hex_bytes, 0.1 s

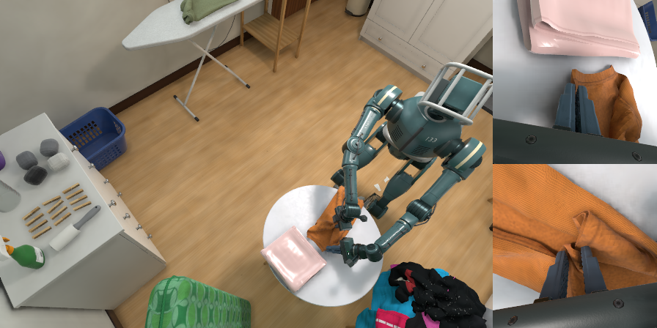R 487 1392 406, -1 100 1, 9 1 -100, 18. L 432 1398 283, -71 68 21, -24 -50 83, 3. Base. Camera 2134, 2 88 47, 100 -2 0

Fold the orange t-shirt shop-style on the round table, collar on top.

7FF7FF799800800800D64800800800800800800FFF800800800
